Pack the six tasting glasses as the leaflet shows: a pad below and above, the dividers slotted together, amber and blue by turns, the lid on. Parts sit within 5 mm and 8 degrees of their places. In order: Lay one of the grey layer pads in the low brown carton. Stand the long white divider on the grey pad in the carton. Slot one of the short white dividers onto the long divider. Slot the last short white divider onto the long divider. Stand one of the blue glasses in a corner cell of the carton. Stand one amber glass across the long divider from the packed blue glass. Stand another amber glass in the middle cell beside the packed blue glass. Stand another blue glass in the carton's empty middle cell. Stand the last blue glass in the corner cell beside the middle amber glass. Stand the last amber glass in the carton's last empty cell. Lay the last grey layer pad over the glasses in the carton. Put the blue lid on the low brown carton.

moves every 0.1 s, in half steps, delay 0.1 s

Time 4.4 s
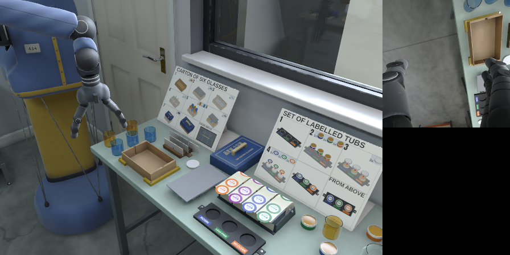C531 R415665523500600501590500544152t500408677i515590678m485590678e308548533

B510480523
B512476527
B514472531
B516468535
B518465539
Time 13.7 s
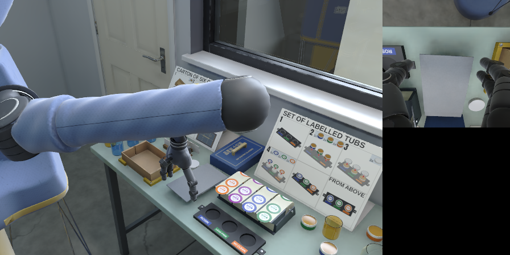C531 R487716499499600499437500577136t500420677i515579678m485579678e523582411

R496514500
hold
hold
hold
R498498502t500505500i500497500m500497500
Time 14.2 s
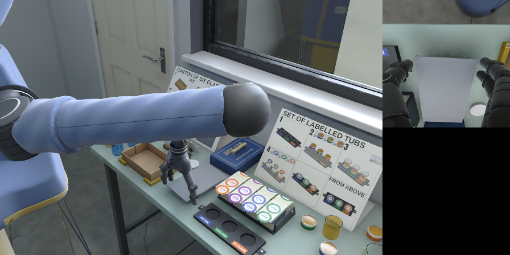C531 R487721500500600500437500577136t500420677i515579678m485579678e524585411

R498500502t500506500i500496500m500496500
Ri500496500m500496500
Ri500496500m500496500
Rt500501500i500496500m500496500
Rt500501500i500496500m500496500
Rt500502500i500496500m500496500
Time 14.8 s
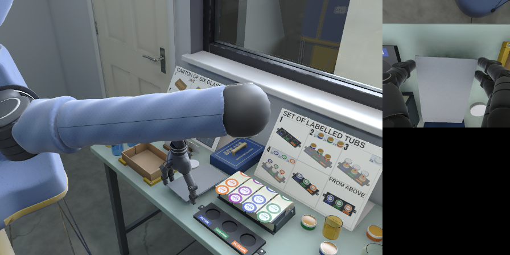C531 R487721500500600500437500577124t500426677i515572678m485572678e524586412

Rt500498500i500495500m500495500
Rt500501500i500499500m500499500
Rt500506501i500498500m500498500
Rt500511502i500496501m500496501
Ri500494501m500494501
